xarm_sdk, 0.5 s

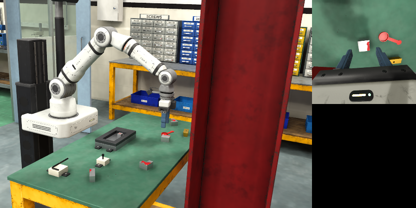R 677 -7 90, 0 0 -100, -16 99 0, 62. Base. Camera 1186 -1330 573, -38 89 -27, 91 40 5
arm.set_servo_cartesian([676.6, -6.7, 90.3, 179.9, 0.0, -170.9])
arm.set_gripper_position(477)
base.move(0.0, 0.0, 0.0)

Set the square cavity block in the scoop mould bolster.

arm.set_servo_cartesian([677.0, -6.8, 70.4, 179.9, 0.0, -170.9])
base.move(0.1, 0.0, 0.0)
